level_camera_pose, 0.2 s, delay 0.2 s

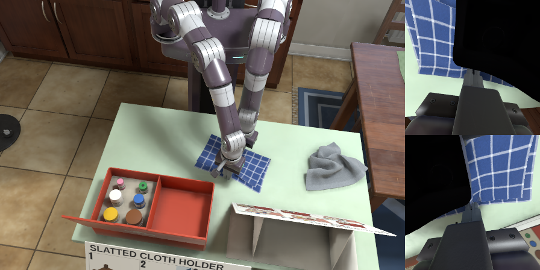R 125 1141 639, 1 100 0, 89 0 -46, 3. L 178 1141 748, 0 100 0, -89 0 46, 3. Base. Camera 1155, 2 81 58, 100 -3 0
R531785410501600500589500454003 L544785437500600500411500546003 B500500500

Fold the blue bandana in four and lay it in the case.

R531782410500600500589500453005 L544784437500600500411500546005
